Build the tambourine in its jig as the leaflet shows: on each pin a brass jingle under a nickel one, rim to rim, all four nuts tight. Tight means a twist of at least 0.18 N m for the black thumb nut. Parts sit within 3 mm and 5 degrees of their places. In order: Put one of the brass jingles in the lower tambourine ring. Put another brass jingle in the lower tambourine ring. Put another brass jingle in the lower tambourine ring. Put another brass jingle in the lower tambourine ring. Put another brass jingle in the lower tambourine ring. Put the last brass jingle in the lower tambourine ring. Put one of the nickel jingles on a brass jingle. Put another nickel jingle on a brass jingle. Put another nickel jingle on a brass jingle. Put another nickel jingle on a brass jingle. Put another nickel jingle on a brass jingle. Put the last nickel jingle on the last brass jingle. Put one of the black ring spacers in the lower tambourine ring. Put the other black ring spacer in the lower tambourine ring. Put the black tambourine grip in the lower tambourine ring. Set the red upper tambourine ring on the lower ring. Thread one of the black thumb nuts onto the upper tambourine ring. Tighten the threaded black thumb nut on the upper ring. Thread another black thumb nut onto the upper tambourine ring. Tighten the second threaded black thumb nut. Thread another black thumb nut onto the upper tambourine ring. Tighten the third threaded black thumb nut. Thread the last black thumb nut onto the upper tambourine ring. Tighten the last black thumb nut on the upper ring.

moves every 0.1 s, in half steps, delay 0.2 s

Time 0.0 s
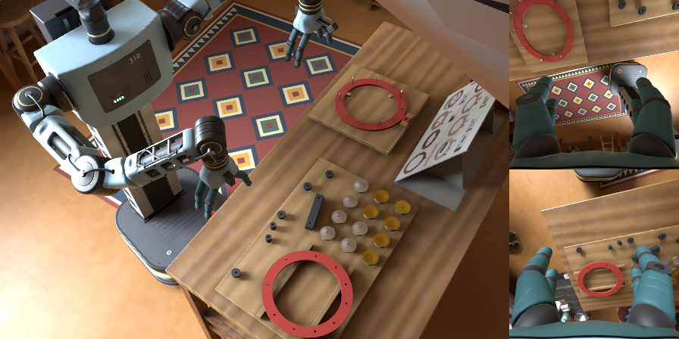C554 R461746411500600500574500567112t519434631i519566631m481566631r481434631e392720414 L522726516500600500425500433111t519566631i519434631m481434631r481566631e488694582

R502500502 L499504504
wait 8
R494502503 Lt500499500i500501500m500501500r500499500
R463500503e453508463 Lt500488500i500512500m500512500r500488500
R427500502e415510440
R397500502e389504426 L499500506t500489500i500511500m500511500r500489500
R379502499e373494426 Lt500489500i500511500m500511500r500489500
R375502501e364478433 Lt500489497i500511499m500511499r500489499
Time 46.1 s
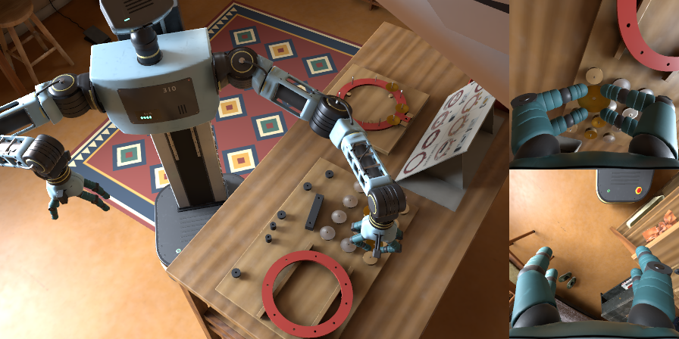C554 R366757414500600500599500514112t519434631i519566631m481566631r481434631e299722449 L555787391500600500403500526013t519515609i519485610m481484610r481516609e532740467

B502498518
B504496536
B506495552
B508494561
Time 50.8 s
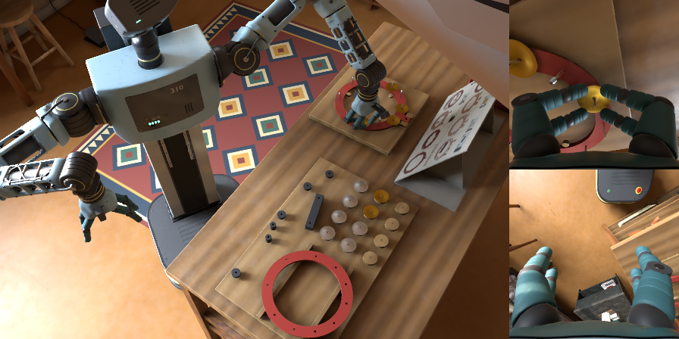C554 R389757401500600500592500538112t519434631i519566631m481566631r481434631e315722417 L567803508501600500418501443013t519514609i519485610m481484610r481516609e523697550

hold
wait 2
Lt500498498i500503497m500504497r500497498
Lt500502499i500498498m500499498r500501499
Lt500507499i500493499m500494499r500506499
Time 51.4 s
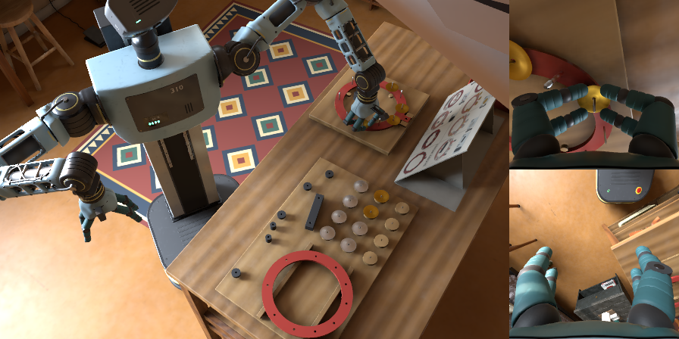C554 R389757401500600500592500538112t519434631i519566631m481566631r481434631e315722417 L566804508501600500418501443013t519514609i519485610m481484610r481516609e523698550

Lt500508500i500492500m500493500r500507500
Lt500507501i500493501m500494501r500507501
Lr500504500
Lt500501500
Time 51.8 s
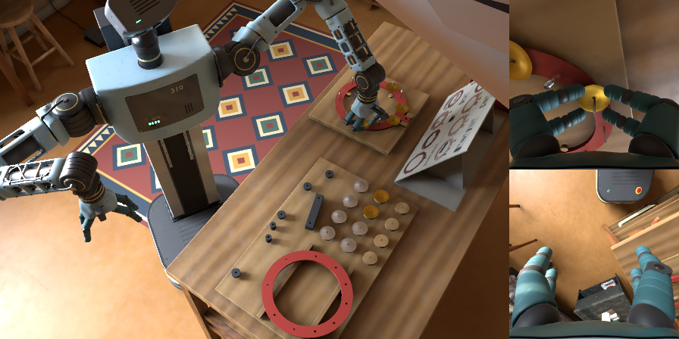C554 R389757401500600500592500538112t519434631i519566631m481566631r481434631e315722417 L566804508501600500418501443023t519520609i519480609m481480609r481520609e523698550

Lm500499500
L498484502
L498454500
L499430480500502500500
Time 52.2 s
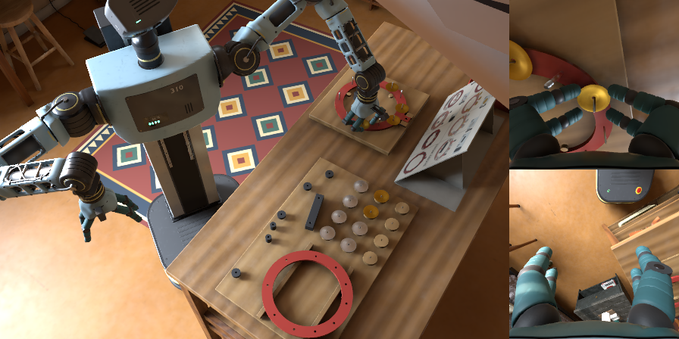C554 R389757401500600500592500538112t519434631i519566631m481566631r481434631e315722417 L566804508501600500418501443030t519523609i519477609m481477609r481524609e523698550

L501418448
L504428410500504500500
L506450382
L507472364500504500500
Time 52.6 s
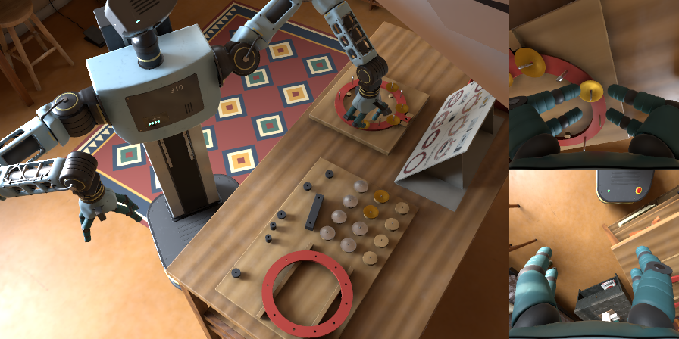C554 R389757401500600500593500538112t519434631i519566631m481566631r481434631e315722417 L567794504501600500417501444030t519523609i519477609m481477609r481524609e521695551

L508488356498504500500
L506496353498504500500
L504500355498504500500
L504504355498504500500
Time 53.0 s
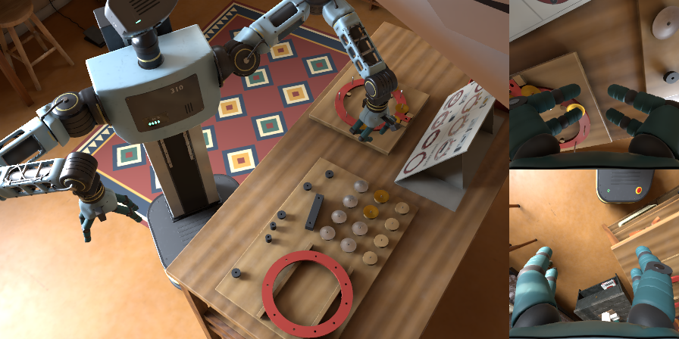C554 R389757401500600500592500538112t519434631i519566631m481566631r481434631e315722417 L568789483501600501416501446030t519523609i519477609m481477609r481524609e527700545

L506508357
L507522360498502500500e527692364
L504540365498502500500
L500560383500504498500
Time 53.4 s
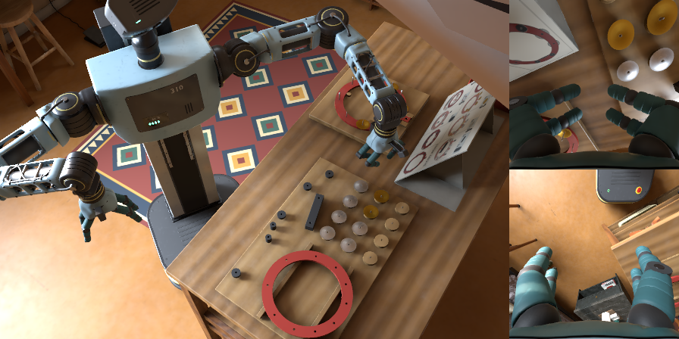C554 R389757401500600500592500538112t519434631i519566631m481566631r481434631e315722418 L570789459500600500415500448030t519523609i519477609m481477609r481524609e537721533

L496574413
L493568447501504496500
L495548477
L497524494
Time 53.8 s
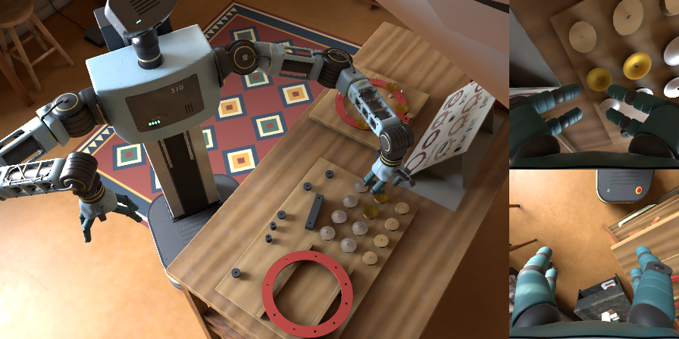C554 R389757401500600500592500538112t519434631i519566631m481566631r481434631e315721418 L571798442499600501414500449030t519523609i519477609m481477609r481524609e538742515

hold
hold
hold
hold
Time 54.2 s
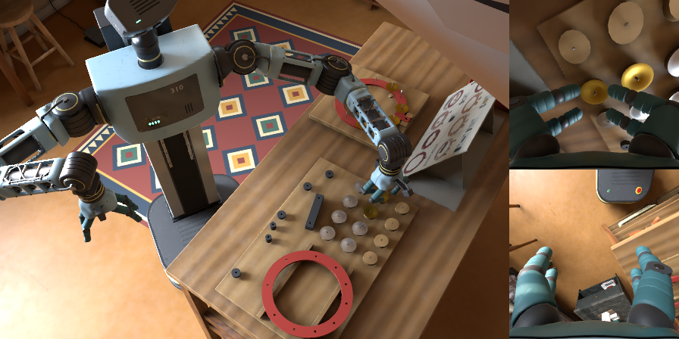C554 R389757401500600500593500538112t519434631i519566631m481566631r481434631e315721418 L571802440500600500414501450030t519523609i519477609m481477609r481524609e537745511

hold
hold
L497500506
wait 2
L495514507
L495526507
L495532507
L495528505
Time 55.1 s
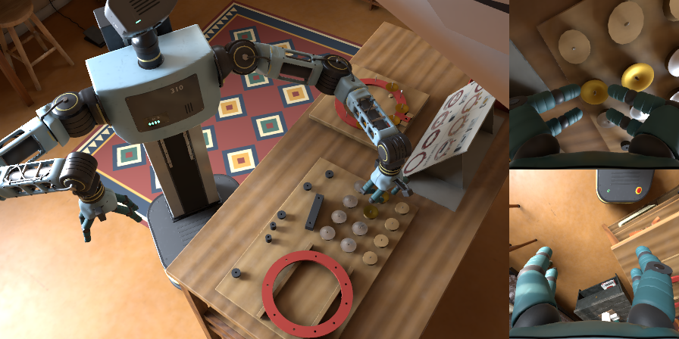C554 R389757401500600500592500538112t519434631i519566631m481566631r481434631e315721418 L571803440501600500414501450030t519523609i519477609m481477609r481524609e537745512

L495518505
hold
hold
hold
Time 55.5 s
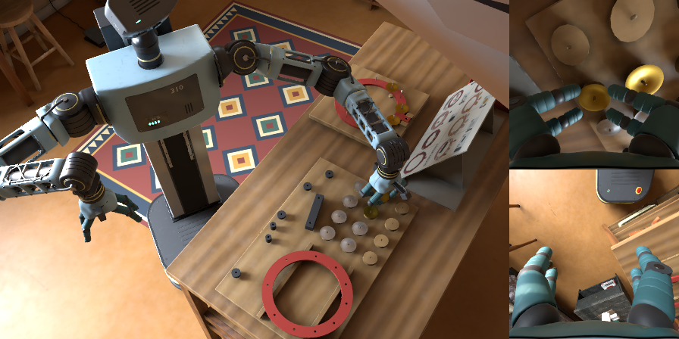C554 R389757401500600500592500538112t519434631i519566631m481566631r481434631e315721418 L571807440501600501414501450030t519523609i519477609m481477609r481524609e536747512

Lt500494500i500506500m500506500r500494500
Lt500496500i500503499m500503499r500497500
Lt500498499i500504498m500504498r500496499
Lt500495500i500505500m500505500r500495500
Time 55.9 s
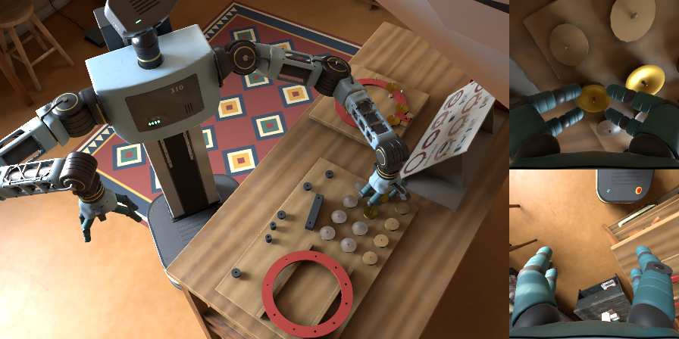C554 R389757401500600500592500538112t519434631i519566631m481566631r481434631e315721418 L571807440501600500414501450025t519520609i519479609m481479609r481521609e536747512

hold
Li500504501m500504501r500496501
Lt500496500i500505500m500505500r500496500
Lt500499499i500502499m500502499r500499499
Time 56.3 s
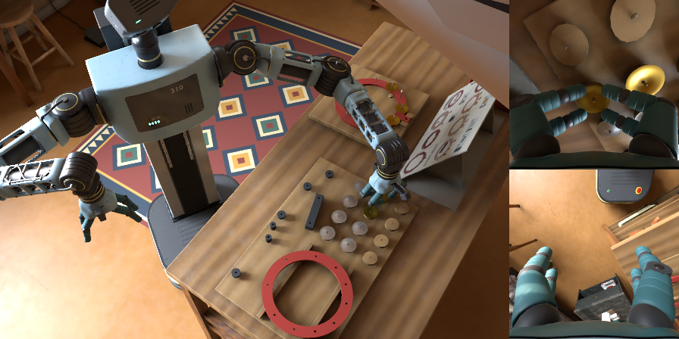C554 R389757401500600500592500538112t519434631i519566631m481566631r481434631e315721418 L571807440501600500414501450015t519515609i519484609m481483609r481516609e536747512

L497498504t500497498i500504497m500504497r500496498
L497478506
L499450510
L502420533
L504406559500502500500
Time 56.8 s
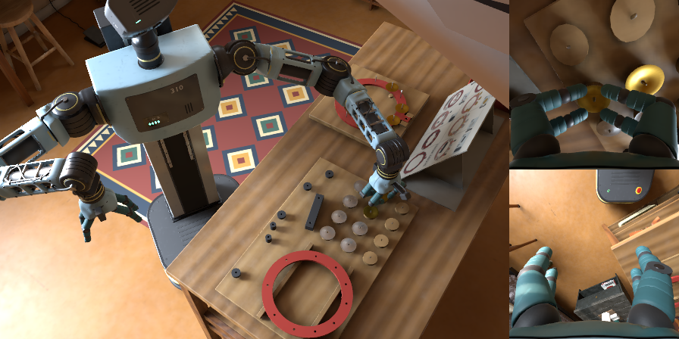C554 R389757401500600500592500538112t519434631i519566631m481566631r481434631e315721418 L571807440501600500414501450014t519515609i519484609m481484609r481516609e537746512

L509416596
L513438625
L515462643500502502500
L515480652e484364587
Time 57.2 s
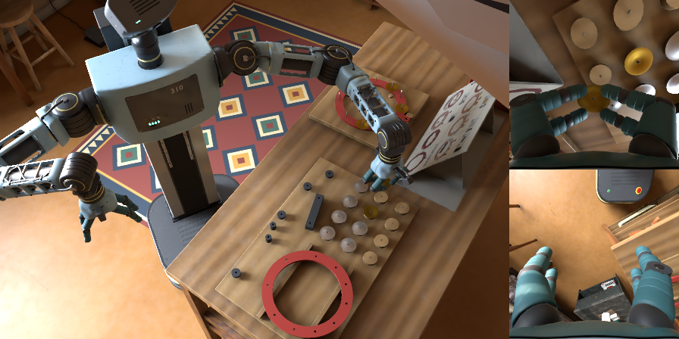C554 R389757401500600500592500538112t519434631i519566631m481566631r481434631e315721418 L571794446501600500413501450014t519515609i519484609m481484609r481516609e538739519

L515490654500502500500
L515494654
L517496656
L517498656500502502500
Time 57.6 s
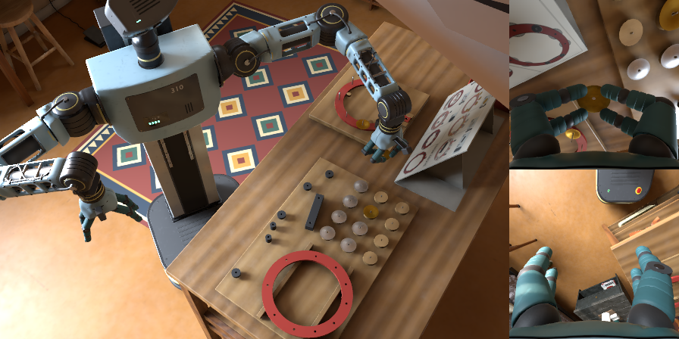C554 R389757401500600500592500538112t519434631i519566631m481566631r481434631e315722418 L574790468501600500413501451014t519515609i519484609m481484609r481515609e536716536

L517500656
L517500656
L517500656
L517498654502502500500
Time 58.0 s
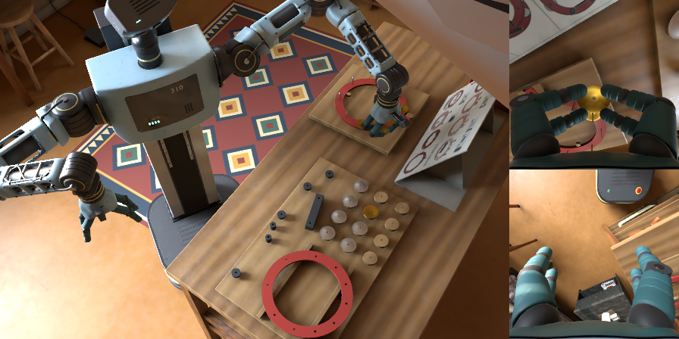C554 R389757401500600500592500538112t519434631i519566631m481566631r481434631e315722418 L577789491501600499412501452014t519515609i519484609m481484609r481515609e528700544

L515500654
L515500654m500504498r500497498
L515500654i500503499
L517502652
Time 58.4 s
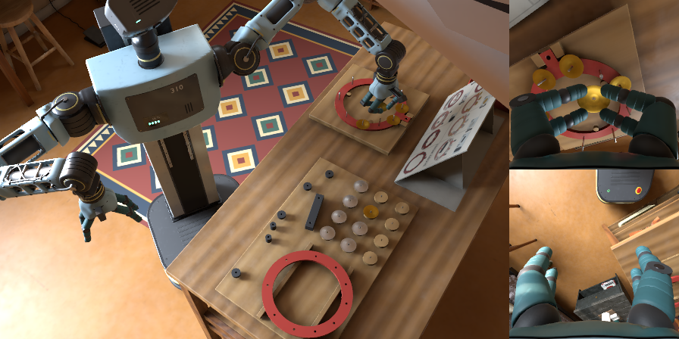C554 R389757401500600500592500538112t519434631i519566631m481566631r481434631e315722418 L580789515501600499412500453014t519515609i519484609m481484609r481515609e521695551

L515506652500502500500
L516512648
L512524629i500504498
L510534604502502498500
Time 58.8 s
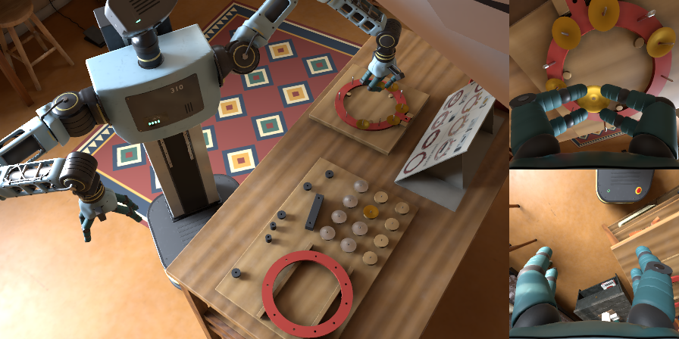C554 R389757401500600500592500538112t519434631i519566631m481566631r481434631e315722418 L583789538500600499412500453014t519515609i519484609m481484609r481515609e516696556

L505530565
hold
hold
Li500503498
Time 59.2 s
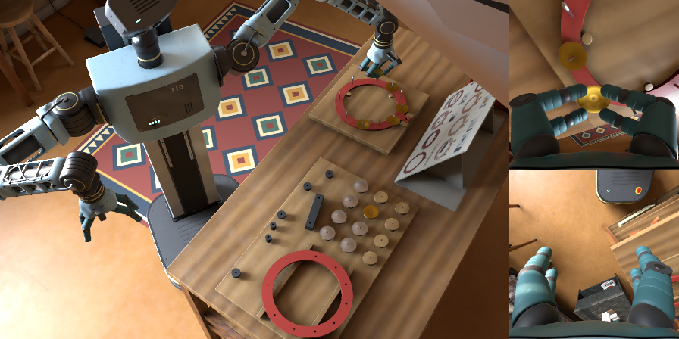C554 R389757401500600500592500538112t519434631i519566631m481566631r481434631e315722417 L585794556500600499411500454014t519515609i519484609m481484609r481515609e516702560

hold
hold
hold
hold
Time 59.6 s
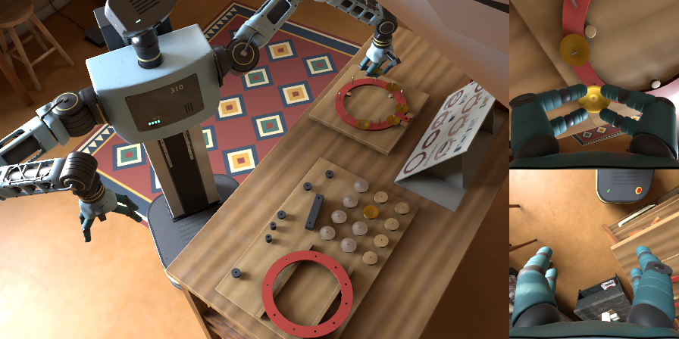C554 R389757401500600500592500538112t519434631i519566631m481566631r481434631e315722417 L585794557501600500411501455014t519515609i519484609m481484609r481515609e516702560

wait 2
L498510500
L498522500
L498532500
L498538502
L498540502
L498540502
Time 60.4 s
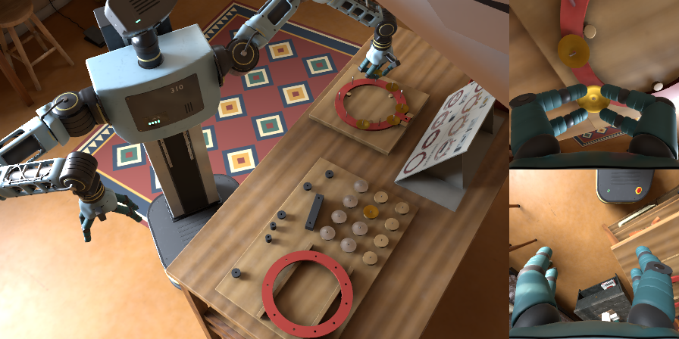C554 R389757401500600500592500538112t519434631i519566631m481566631r481434631e315722417 L585797557501600500411501455014t519515609i519484609m481484609r481515609e517703559

L498532502
L498524502
hold
hold
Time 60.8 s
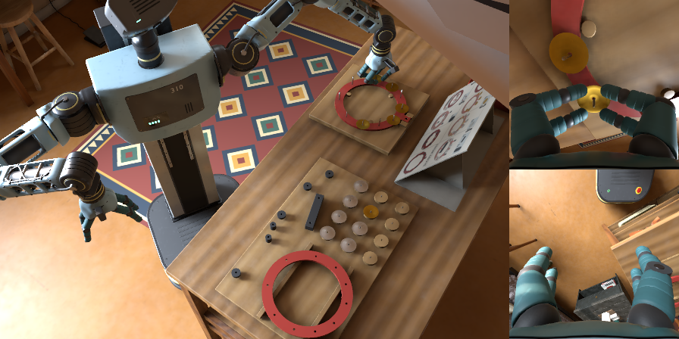C554 R389757401500600500592500538112t519434631i519566631m481566631r481434631e315722417 L585803557501600500411501455014t519515609i519484609m481484609r481515609e519706559

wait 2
Lt500498499i500502499m500503499r500499499
Lt500502499i500498499m500499499r500502499
Lt500507500i500494500m500494500r500506500
Lt500508500i500492500m500493500r500508500
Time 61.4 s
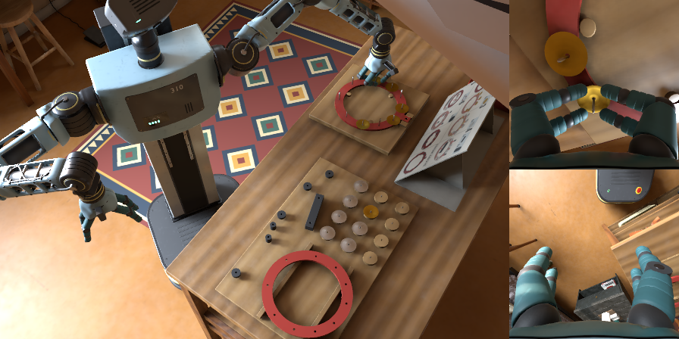C554 R389757401500600500593500538112t519434631i519566631m481566631r481434631e315722417 L585804557501600500411501455014t519515609i519484609m481484609r481515609e520707558

Lt500507500m500494500
Lt500503500
Li500499500
hold
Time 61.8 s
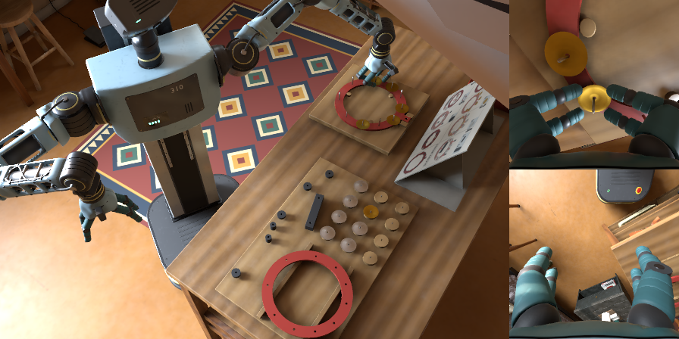C554 R389757401500600500592500538112t519434631i519566631m481566631r481434631e315722417 L585804557501600500411501455028t519523609i519478609m481478609r481522609e520707558

L498484502
L498454500
L495428479
L488416444
L481428406500498500500
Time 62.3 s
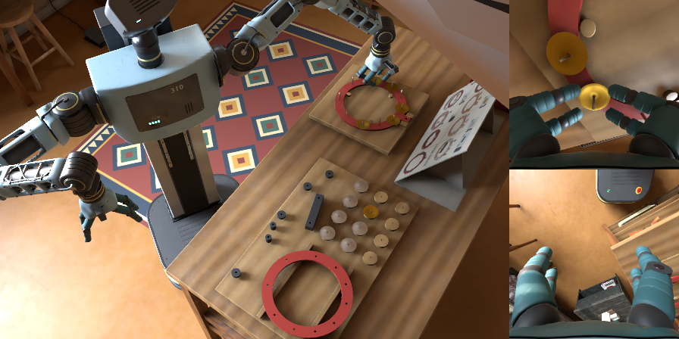C554 R389757401500600500592500538112t519434631i519566631m481566631r481434631e315722417 L585802557501600500411501455030t519524609i519477609m481477609r481523609e519706559

L475450375
L471472359
L470488351
L468496348498498502500
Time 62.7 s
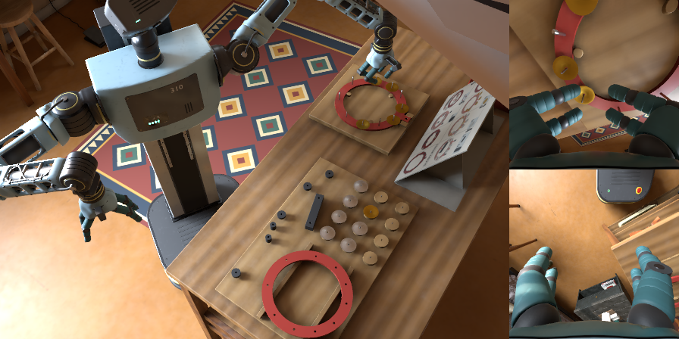C554 R389757401500600500592500538112t519434631i519566631m481566631r481434631e315722417 L583791546502600500411502454030t519524609i519477609m481477609r481523609e515697558

L468500348
L468502350
L468502350e550516446
L468502350498498500500
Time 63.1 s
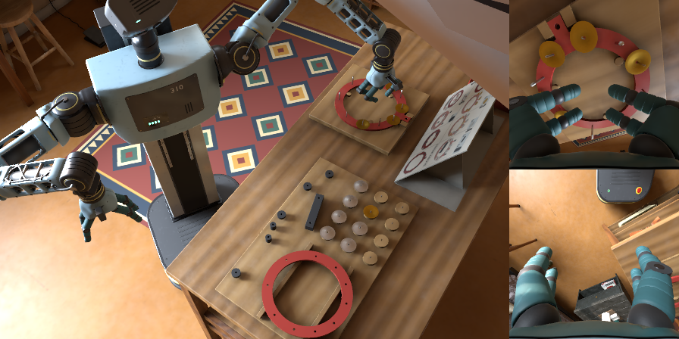C554 R389757401500600500592500538112t519434631i519566631m481566631r481434631e315722417 L579789522501600501412501453030t519524609i519477609m481477609r481523609e518694553

L468502348
L466502350
L466500350
L466500352
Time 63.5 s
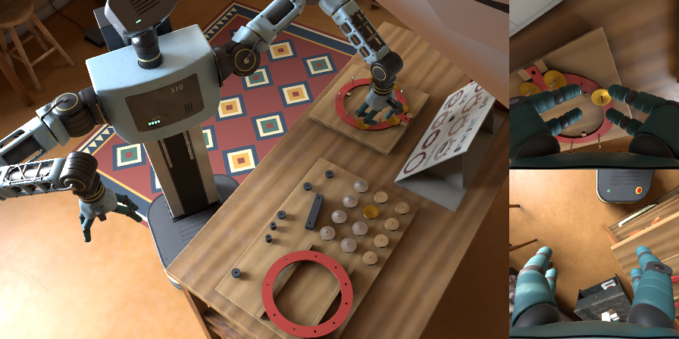C554 R389757401500600500592500538112t519434631i519566631m481566631r481434631e315722417 L574789498501600501412501452030t519524609i519477609m481477609r481523609e524696546

L466500354
L467500356498498500500
L471502359498496500500
L473504357e527726381
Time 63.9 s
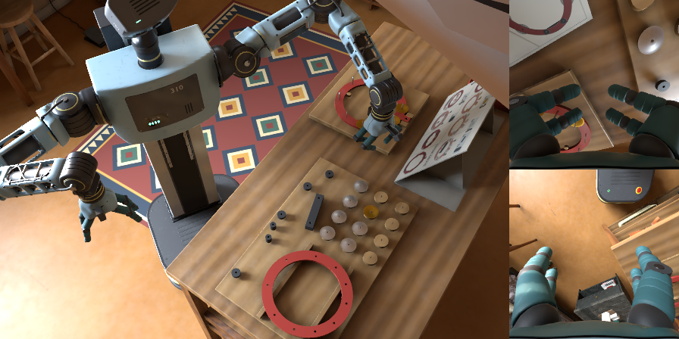C554 R389757401500600500592500538112t519434631i519566631m481566631r481434631e315722418 L569789474501600501412501452030t519524609i519477609m481477609r481523609e533706539

L471508357e506704351
L466518352e487664331
L464534354500500498500e476616325
L467554374
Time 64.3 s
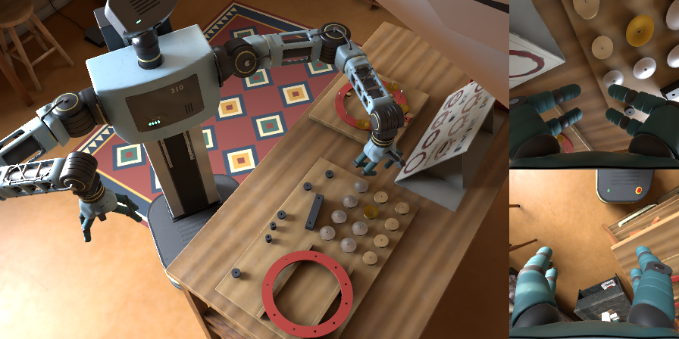C554 R389757401500600500592500538112t519434631i519566631m481566631r481434631e315722418 L566790452500600500413500450030t519524609i519477609m481477609r481523609e538734526

L474572408501500496500
L481568445499500496500
L489548474
hold
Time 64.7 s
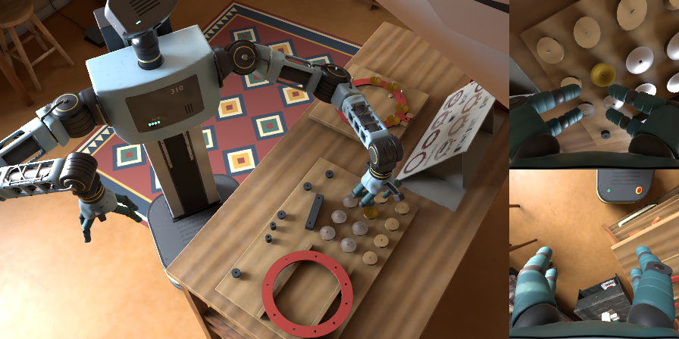C554 R389757400500600500592500538112t519434631i519566631m481566631r481434631e315722418 L562797431499600501414500450030t519524609i519477609m481477609r481523609e535749505

hold
hold
hold
hold
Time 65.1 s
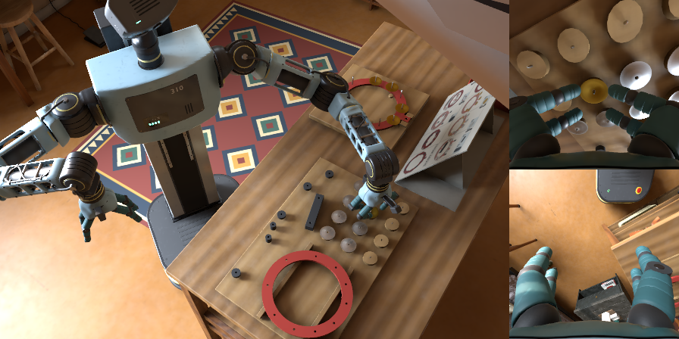C554 R389757401500600500593500538112t519434631i519566631m481566631r481434631e315722418 L561802427501600500414501450030t519524609i519477609m481477609r481523609e534752502

hold
hold
L499500506
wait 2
L497502506
hold
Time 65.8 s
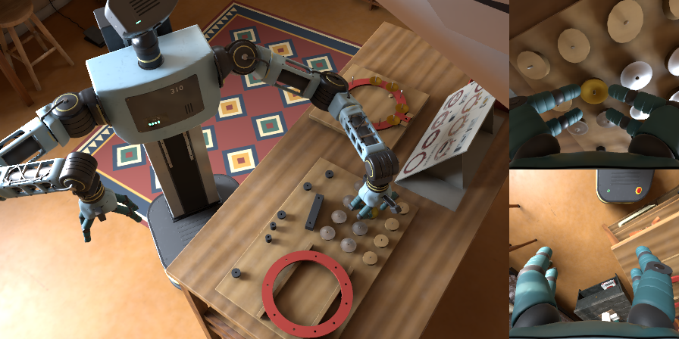C554 R389757401500600500592500538112t519434631i519566631m481566631r481434631e315722418 L561802427501600500414501450030t519524609i519477609m481477609r481523609e534752502

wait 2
L497514504
L497526504
L497532504
L497526504
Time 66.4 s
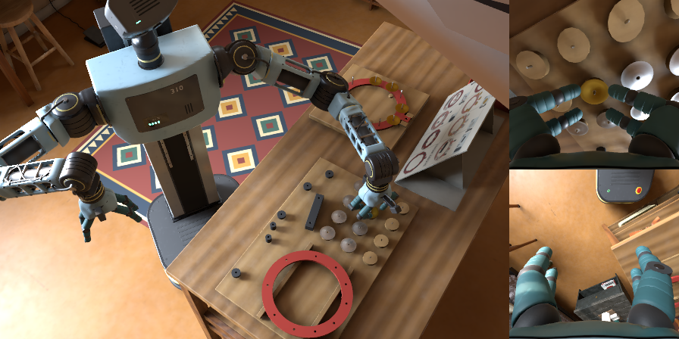C554 R389757401500600500592500538112t519434631i519566631m481566631r481434631e315722418 L561803427501600500414501450030t519524609i519477609m481477609r481523609e534752502

L497516504
hold
hold
hold
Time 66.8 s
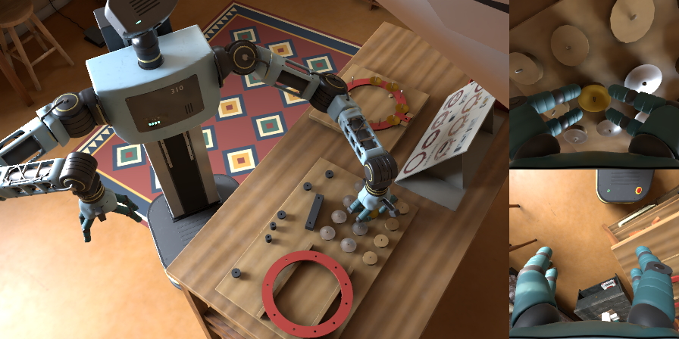C554 R389757401500600500592500538112t519434631i519566631m481566631r481434631e315722418 L561807427501600500414501450030t519524609i519477609m481477609r481523609e533753502

hold
Lt500489500i500511500m500511500r500489500
Lt500499499i500503499m500502499r500498499
Lt500497500i500504500m500503500r500497500
Lt500495500i500505500m500505500r500495500
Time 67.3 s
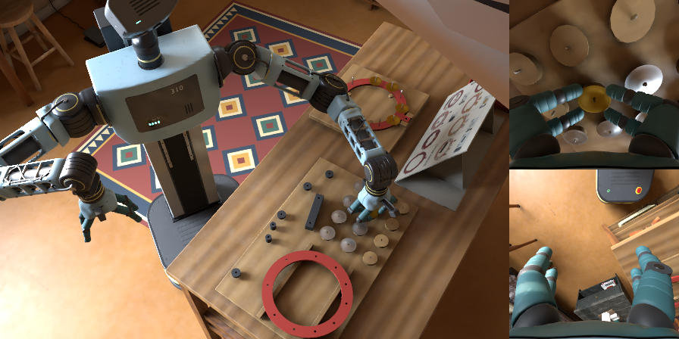C554 R389757401500600500592500538112t519434631i519566631m481566631r481434631e315722418 L561807427501600500414501450021t519518609i519481609m481481609r481519609e533753502

Lt500496500i500505500m500505500r500495500
Lt500495500i500505500m500505500r500495500
Lt500499499i500502499m500502499r500499499
Lt500497498i500504497m500504497r500496497
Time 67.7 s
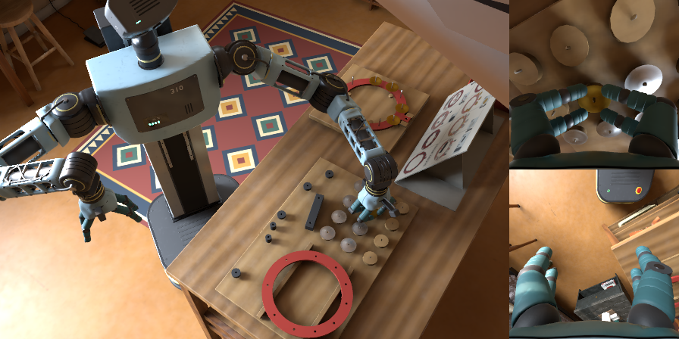C554 R389757401500600500592500538112t519434631i519566631m481566631r481434631e315722418 L561807427501600500414501450015t519516609i519485610m481484609r481516609e533753502

L497490506
L497466506r500496498
L496436518
L495412540500502500500
L494410570
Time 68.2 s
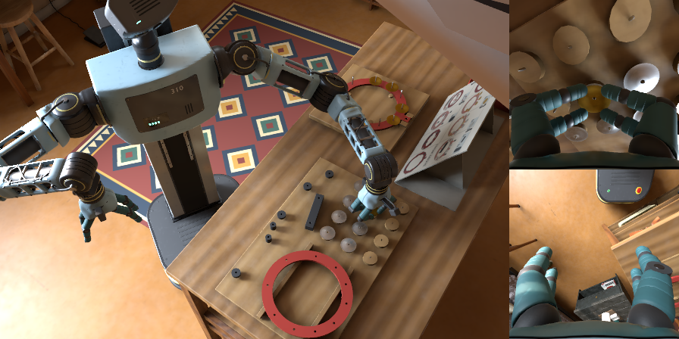C554 R389757401500600500592500538112t519434631i519566631m481566631r481434631e315722418 L561805427501600500414501450014t519516609i519485609m481484609r481516609e533753502

L494424604
L492450630e519434610
L491472650e514392631
L489488656502504502500e503328624
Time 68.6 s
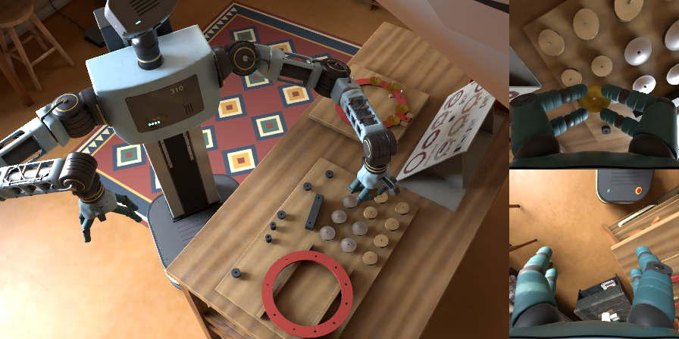C554 R389757401500600500592500538112t519434631i519566631m481566631r481434631e315722418 L560792437502600500413501451014t519515609i519485609m481484609r481516609e536748511

L485494651e485288593
L484494647502504502500
L485494649
L487496652
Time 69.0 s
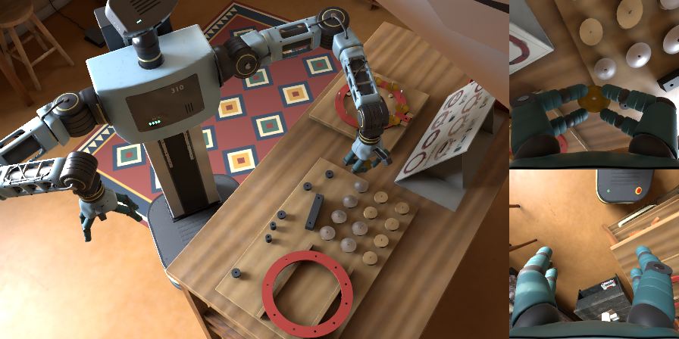C554 R389757401500600500592500538112t519434631i519566631m481566631r481434631e315722418 L559790460502600500412502452014t519515609i519485609m481484609r481516609e537721533

L489498654500500502500
L491500654
L489500654500502502500
L489504652
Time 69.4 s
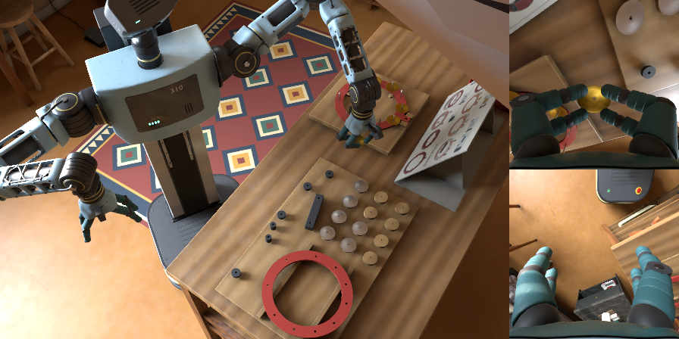C554 R389757401500600500593500538112t519434631i519566631m481566631r481434631e315722418 L557789482502600500412501453014t519515609i519485609m481484609r481516609e527695542

L487508652
L489518638
L490530616502502500500
L492534584
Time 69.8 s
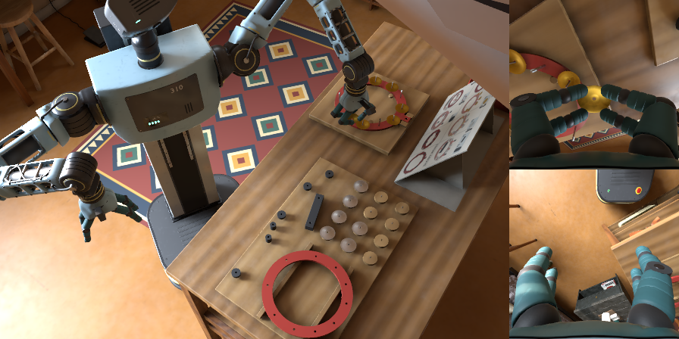C554 R389757401500600500592500538112t519434631i519566631m481566631r481434631e315722417 L555790505501600499411501454014t519515609i519485609m481485609r481516609e515686550

L495526550
hold
hold
hold
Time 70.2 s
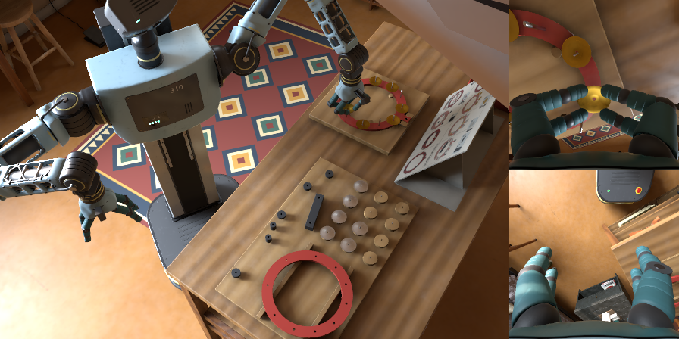C554 R389757401500600500592500538112t519434631i519566631m481566631r481434631e315722417 L554794517501600499411501454013t519515609i519485609m481485609r481515609e510685554

hold
L499510504
L500520502
L500530502
L498536502
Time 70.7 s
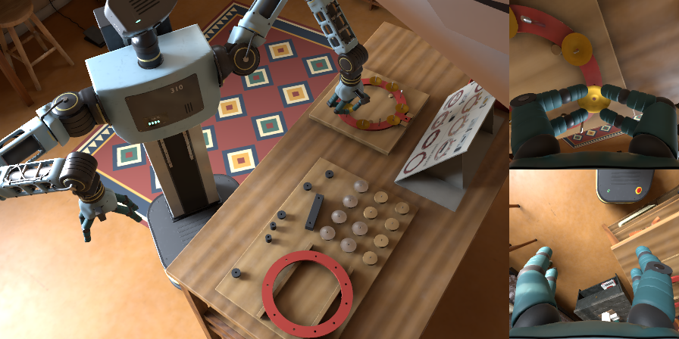C554 R389757401500600500592500538112t519434631i519566631m481566631r481434631e315722417 L555795518501600500411501455013t519515609i519485609m481485609r481515609e510685554

L497540504
L497540504
L497534504
L498524502
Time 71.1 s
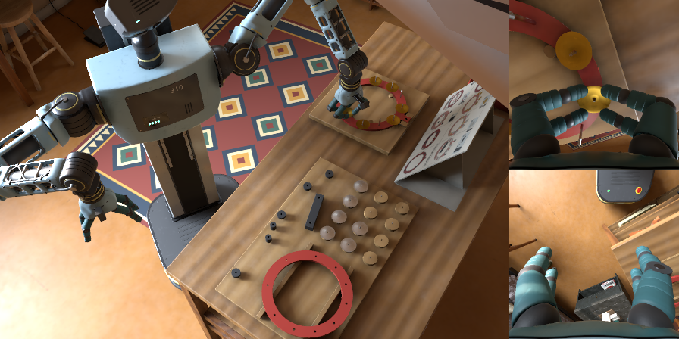C554 R389757401500600500592500538112t519434631i519566631m481566631r481434631e315722417 L555801518501600500411501454013t519515609i519485609m481485609r481515609e514688553

L497514504
hold
hold
hold
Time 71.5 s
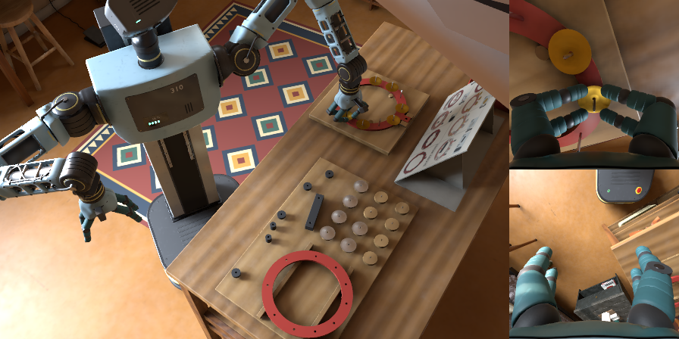C554 R389757401500600500592500538112t519434631i519566631m481566631r481434631e315722417 L555804518501600500411501455013t519515609i519485609m481485609r481515609e516689552

hold
Lt500500499i500501499m500501499r500499499
Lt500505500i500496500m500496500r500504500
Lt500508500i500492500m500493500r500507500
Li500491501m500492501r500508501
Li500494500r500505500
